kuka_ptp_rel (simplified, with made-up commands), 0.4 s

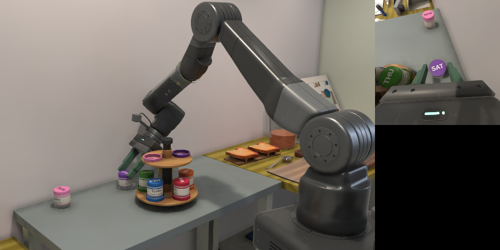R joints -15 64 61 53 62 67, 629 278 848, -10 70 -71, 99 15 0, 51. Torso joints 486. Camera -567 652 1309, 87 -42 -24, -43 -90 1

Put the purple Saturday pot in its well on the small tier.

PTP_REL {A1 -0.35, A2 0.94, A3 -0.28, A4 0.41, A5 -0.63, A6 -0.42}
